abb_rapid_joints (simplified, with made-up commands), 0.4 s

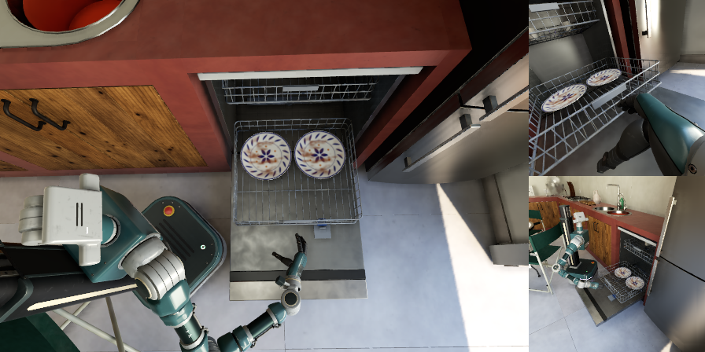R joints -35 44 25 95 117 -47 -23, 370 -359 285, 18 77 -61, 98 -17 7, 96, tips 15 -12 123, 21 106 124, 4 106 125, -13 107 122, -28 104 102. Torso joints 178. Camera 291 -348 1449, 19 21 -96, 69 -72 -2
MoveAbsJ [-35.5,44.0,24.9,95.1,117.5,-47.4,-22.9], v10, fine, tool0;
g_MoveTo 96.0;
Set_thumb [15.0,-12.2,123.0];
Set_index [21.4,106.0,123.9];
Set_middle [4.0,106.3,125.3];
Set_ring [-12.5,106.7,121.6];
Set_little [-28.2,104.4,102.2];
Set_torso [178.4];

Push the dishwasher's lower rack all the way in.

MoveAbsJ [-31.0,45.4,18.5,97.2,113.5,-42.2,-17.7], v150, fine, tool0;
Set_thumb [14.9,-12.0,123.1];
Set_index [21.6,106.4,124.1];
